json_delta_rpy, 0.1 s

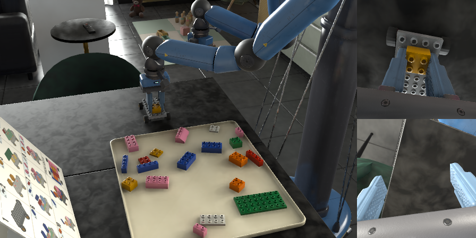R 281 -328 840, 1 -1 -100, -50 87 -1, 94. L 510 -107 801, 1 -1 -100, 100 1 1, 30. Base. Camera 747 1131 1542, -21 -82 -53, -97 26 -1

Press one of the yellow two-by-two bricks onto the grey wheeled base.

{"left": {"grip": 0.00}}
